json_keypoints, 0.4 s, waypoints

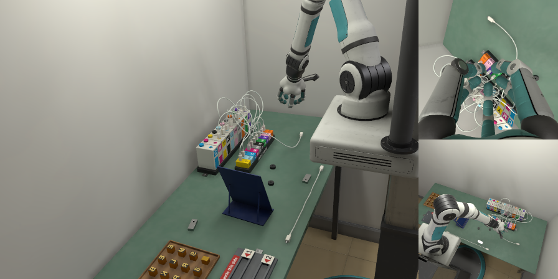R 405 -378 1066, 25 -42 -87, 32 89 -33, 28, tips 0 -22 147, 21 -7 147, 13 18 146, -13 18 147, -21 -6 146. Base. Camera -82 1171 1775, 45 -76 -48, -88 -46 -10
{"arm": {"points": [374.9, -327.0, 1170.0, 397.6, -398.7, 1073.5, 413.0, -356.3, 1057.5], "thumb": [0.0, -21.7, 146.6], "index": [20.6, -6.8, 146.6], "middle": [13.1, 17.8, 146.4], "ring": [-13.0, 17.7, 146.7], "little": [-20.8, -6.4, 146.4]}, "base": [0.0, 0.0, 0.000]}

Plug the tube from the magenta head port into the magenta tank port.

{"arm": {"points": [368.0, -330.6, 1083.8, 389.5, -417.3, 1000.2, 387.5, -378.2, 972.8], "thumb": [0.0, -21.8, 146.6], "index": [20.5, -6.8, 146.0], "middle": [13.1, 18.0, 146.4], "ring": [-13.1, 17.7, 146.7], "little": [-21.2, -6.4, 146.0]}}
